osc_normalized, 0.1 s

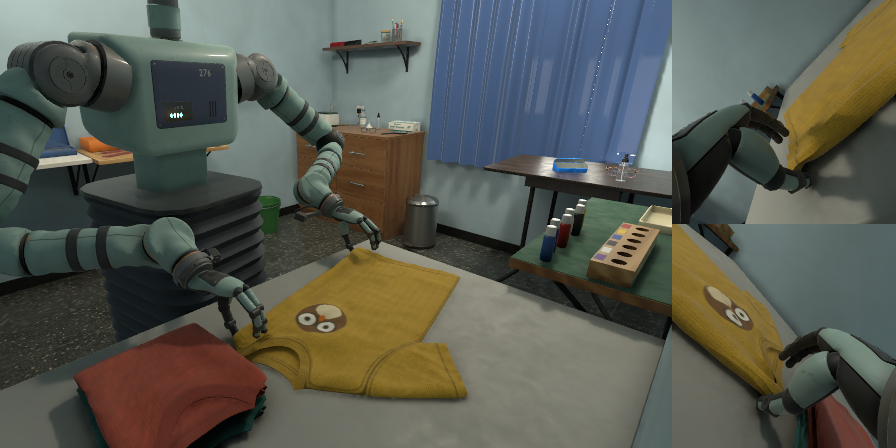R 425 -212 27, 42 0 -91, 91 0 42, 51, tips 13 7 105, 18 72 106, 3 70 105. L 425 179 27, 42 0 -91, -91 1 -42, 51, tips 12 -7 105, 18 -71 105, 4 -71 105. Base. Camera 827 -577 398, -50 79 -34, 84 54 0

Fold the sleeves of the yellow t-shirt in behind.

[-0.006, -0.004, 0.018, 0.000, 0.000, 0.000, -0.24, 0.000, 0.000, 0.000, 0.000, 0.000, 0.000, 0.000, 0.000, 0.000, -0.005, 0.005, 0.016, 0.000, 0.000, 0.000, -0.25, 0.000, 0.000, 0.000, 0.000, 0.000, 0.000, 0.000, 0.000, 0.000, 0.000, 0.000, 0.000]
